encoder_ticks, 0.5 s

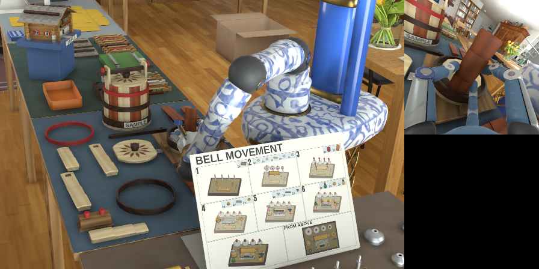R joints -22 77 -24 102 -28 80 -111, 289 -179 98, -68 -74 -1, -74 68 0, 41, tips 0 -34 146, 20 16 144, -20 16 144. Torso joints 574. Base. Camera 1390 1041 899, -61 -65 -44, -74 67 4
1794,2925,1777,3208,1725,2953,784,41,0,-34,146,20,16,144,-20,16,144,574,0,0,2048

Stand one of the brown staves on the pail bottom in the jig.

1795,2925,1777,3207,1725,2952,785,68,0,-45,146,39,23,146,-39,23,146,574,0,0,2048
